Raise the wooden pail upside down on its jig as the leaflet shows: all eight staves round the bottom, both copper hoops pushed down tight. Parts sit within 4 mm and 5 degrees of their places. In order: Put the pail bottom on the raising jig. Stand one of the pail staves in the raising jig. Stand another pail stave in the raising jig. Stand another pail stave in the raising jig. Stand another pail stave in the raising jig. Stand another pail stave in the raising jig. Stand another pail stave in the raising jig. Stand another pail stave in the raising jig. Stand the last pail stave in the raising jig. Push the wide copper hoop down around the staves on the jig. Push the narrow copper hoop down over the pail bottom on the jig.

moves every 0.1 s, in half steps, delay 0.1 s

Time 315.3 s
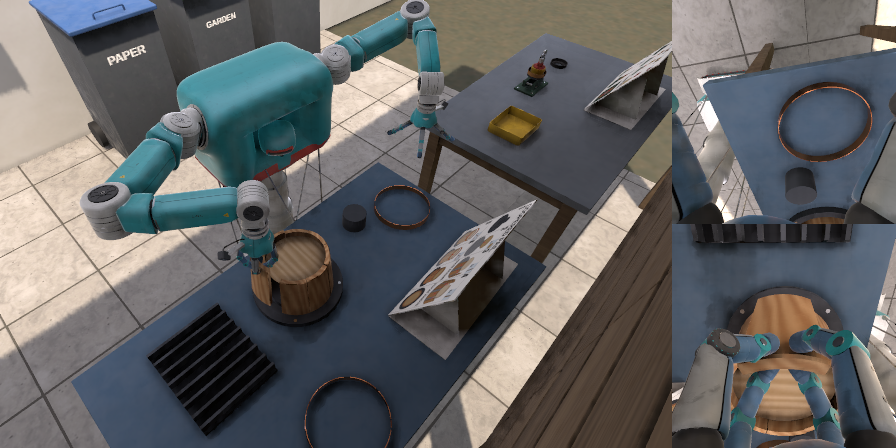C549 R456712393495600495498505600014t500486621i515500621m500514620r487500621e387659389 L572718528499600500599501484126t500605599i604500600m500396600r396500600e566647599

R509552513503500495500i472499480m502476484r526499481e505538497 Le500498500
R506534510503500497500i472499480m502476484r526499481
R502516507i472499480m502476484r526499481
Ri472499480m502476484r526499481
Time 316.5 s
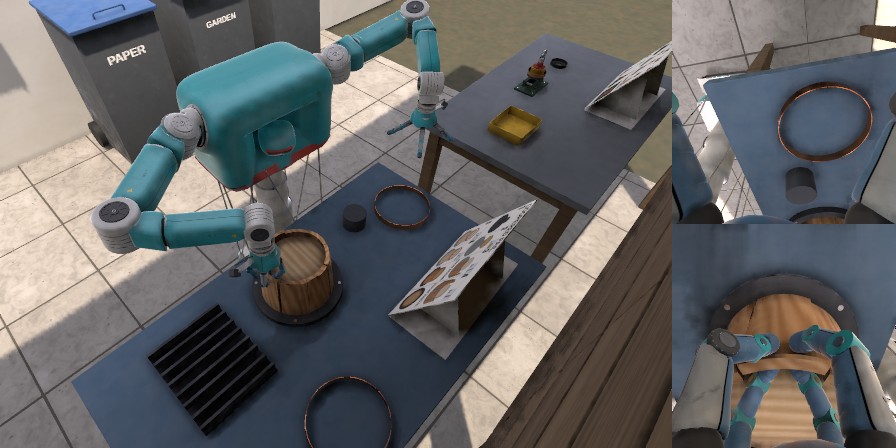C549 R458725396499600499498501600014t500486621i515500621m500514620r487500621e388667388 L572718528499600500599501484126t500605599i604500600m500396600r396500600e566647599

R502502507i472499479m502476483r526499481
R503502505498500501500i472499479m502476483r526499481
R503502505497500503500i472499479m502476483r526499481
R505502505497500503500i472499479m502476483r526499481
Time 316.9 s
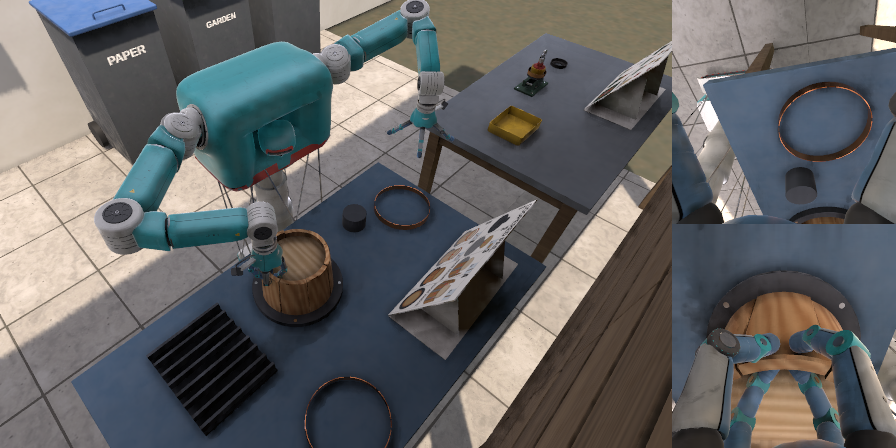C549 R459725397498600498498502600014t500486621i515500621m500514620r487500621e389667388 L572718528499600500599501484126t500605599i604500600m500396600r396500600e566647599

R503500505497500503500t501517489i472499479m502476483r526499481
Ri472499479m503476483r526498481
Ri472499479m503476483r526498481
R499500502i472499479m503476483r526498481
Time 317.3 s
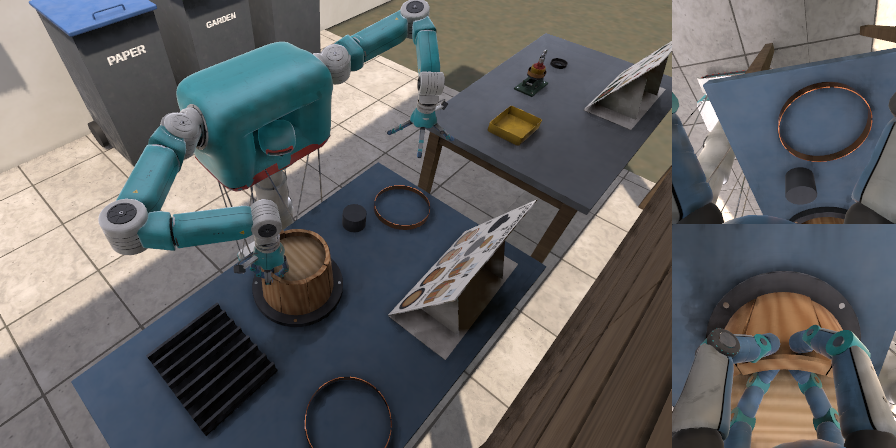C549 R460726398496600496498504600014t500486620i515500621m500514620r487500621e391667388 L572718528499600500599501484126t500605599i604500600m500396600r396500600e566647599

Ri472498479m503476483r526498481
Ri472498479m503476483r526498481
Rt501517489i472498479m503476483r526498481
R499496502t501517489i472498479m503476483r526498481
Rt501517489i471498479m503476483r526498481
Ri471498479m503476483r526498481
R498496499i471498479m503476484r526498481
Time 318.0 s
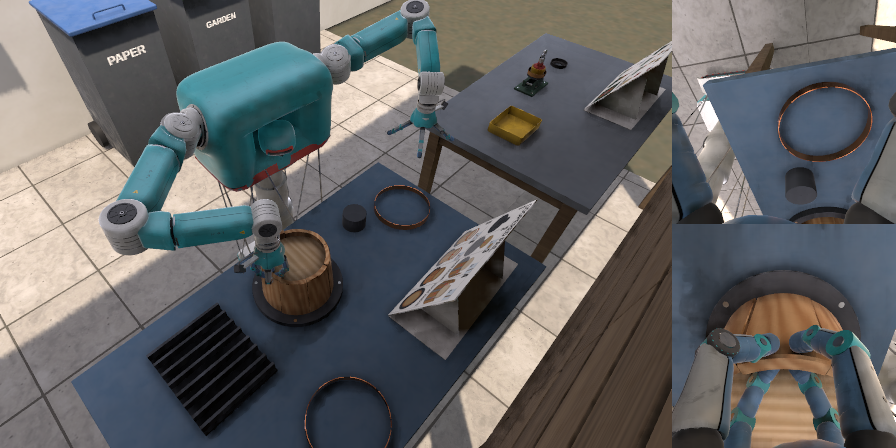C549 R460725398496600496498504600014t500486620i515500621m500514620r487500621e391667388 L572718528499600500599501484126t500605599i604500600m500396600r396500600e566647599

Ri471498479m503476484r526498481
Rt500514492i477499485m502481488r520499487
Rt500505498i492499496m501493497r507499496
Rt500499500i501500500m500501500r499500500
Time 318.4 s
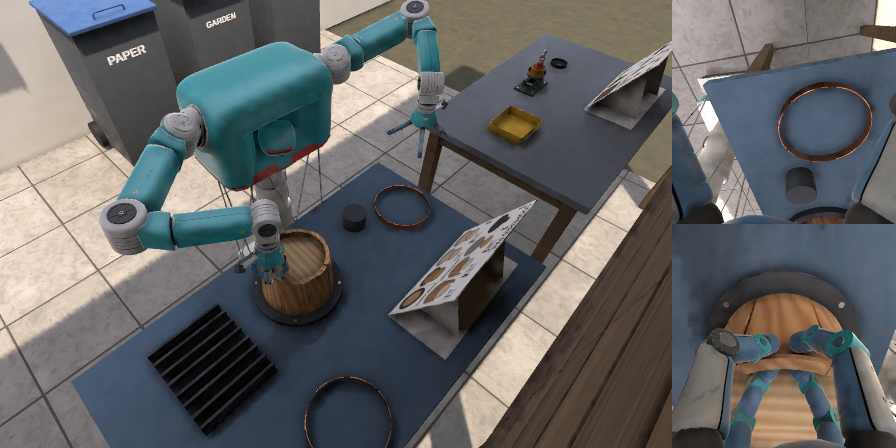C549 R460725398496600496498503600014t500486621i515500621m500514620r487500621e391667388 L572718528499600500599501484126t500605599i604500600m500396600r396500600e566647599

Rt500498500i502500500m500502500r498500500
Rt500497500i503500500m500503500r497500500
Rt500497500i504500500m500504500r496500500
Rt500486501i514500501m500515501r484500501
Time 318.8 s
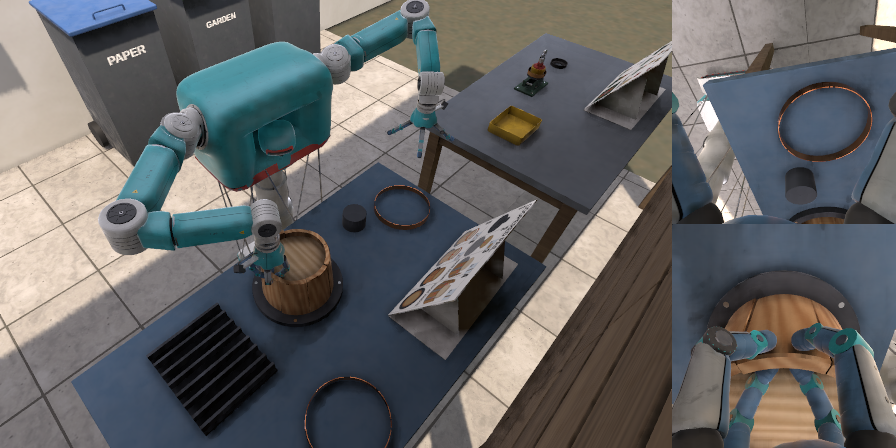C549 R460725398496600496498503600021t500482621i518500621m500517621r483500621e391667388 L572718528499600500599501484126t500605599i604500600m500396600r396500600e566647599

R499498502t500484501i515500501m500517502r481500501
Rt500489501i511500501m500513502r487500501
Rt500496501i505500501m500506501r494500501
hold
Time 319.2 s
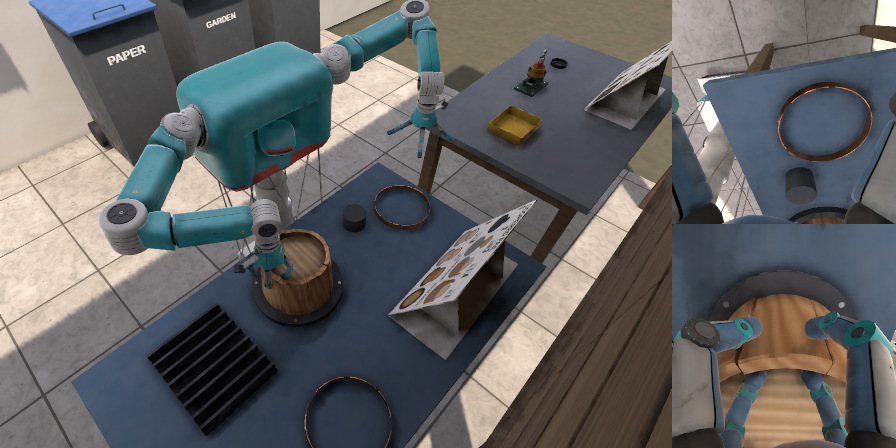C549 R460725398496600496498504600050t500468623i531500622m500531623r468500622e391667388 L572718528499600500599501484126t500605599i604500600m500396600r396500600e566647599

R498488499
R500476500
R499462502
R499456502
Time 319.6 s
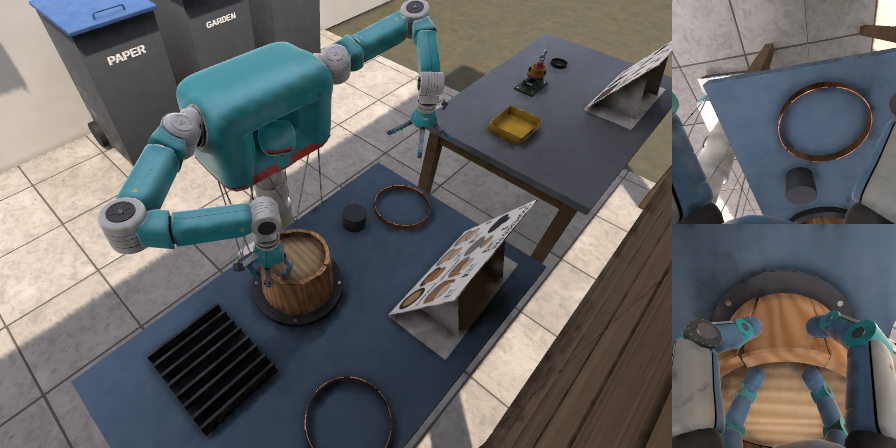C549 R460720398496600496498504600050t500468623i532500623m500531623r468500623e391665388 L572718528499600500599501484126t500605599i604500600m500396600r396500600e566647599

R500462500
R498474499
R500484500
R499492502
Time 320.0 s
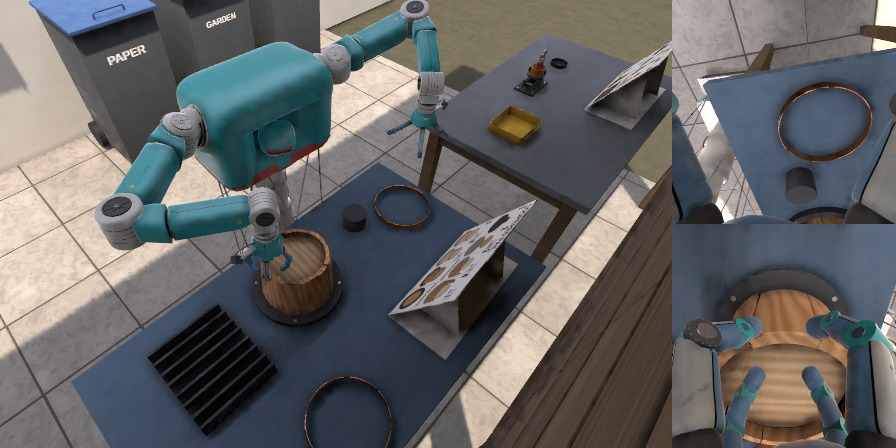C549 R460715397496600496498504600050t500468623i532500623m500531623r468500623e391663388 L572718528499600500599501484126t500605599i604500600m500396600r396500600e566647599

hold
hold
B500500501
B500500511
B500500528
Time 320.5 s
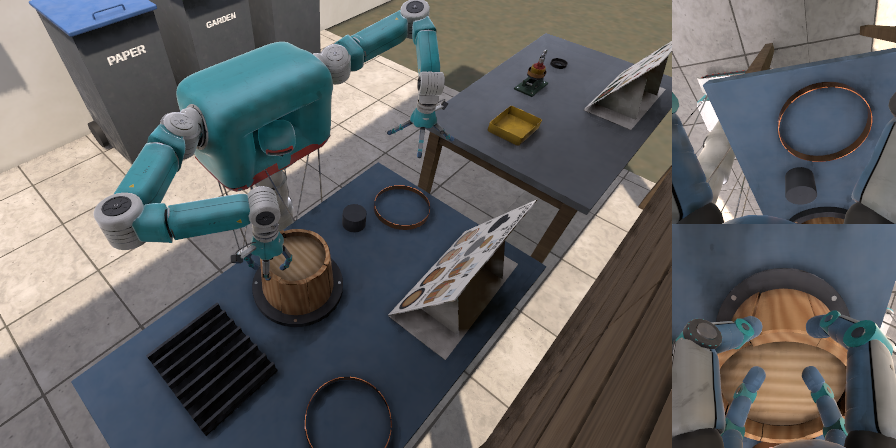C549 R460715398496600496498504600050t500468623i532500623m500531623r468500623e392663388 L572718528499600500599501484126t500605599i604500600m500396600r396500600e565647600

R499498502 L499498504 B500500544
R501498502 B500502550
L499498502 B500503544
L500498500 B500505530
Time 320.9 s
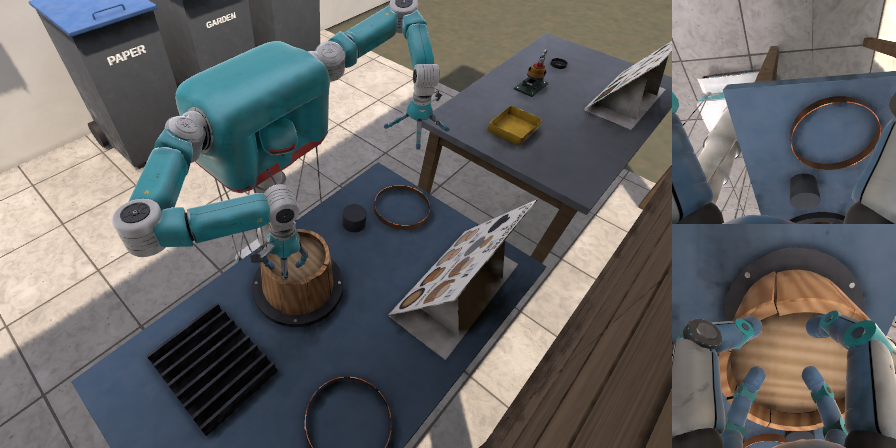C549 R474715400497600496486504599050t500468623i532500623m500531623r468500623e409663381 L569718544499600500600501496126t500605599i604500600m500396600r396500600e553647614

hold
R496496500 L499496497
L498496499
hold
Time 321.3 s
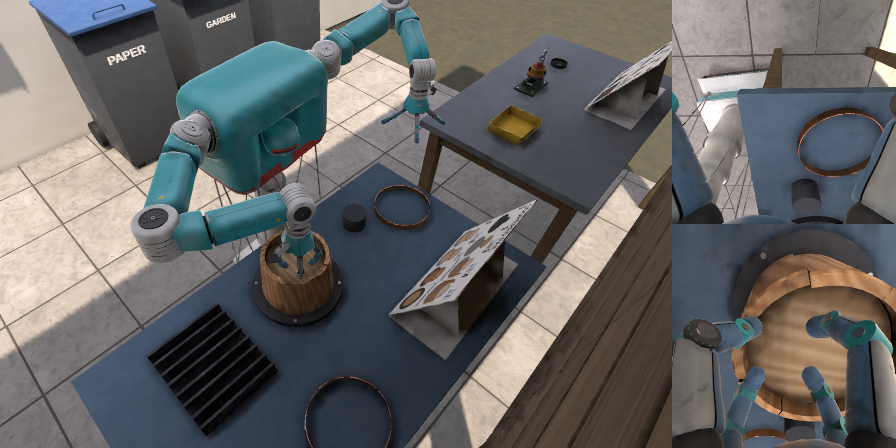C549 R478715401497600496482504598050t500468623i532500623m500531623r468500623e411663380 L568718547499600500600501500126t500605599i604500600m500396600r396500600e551647616

hold
R501488492498510499500 L497504488500496500500 B500500500
R505480478497524497500 L494510473500492500500
R514484447495552491500 L492522453501488498500
